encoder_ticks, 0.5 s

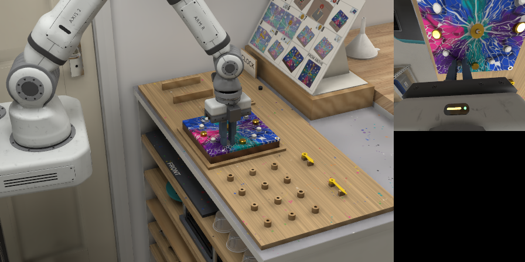R joints 10 33 116 0 32 70, 525 -83 62, -1 0 -100, 99 16 -1, 12. Torso joints 555. Base. Camera 115 -1494 952, 20 84 -51, 97 -24 -2
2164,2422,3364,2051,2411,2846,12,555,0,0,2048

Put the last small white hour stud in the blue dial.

2164,2423,3363,2051,2411,2846,27,555,0,0,2048
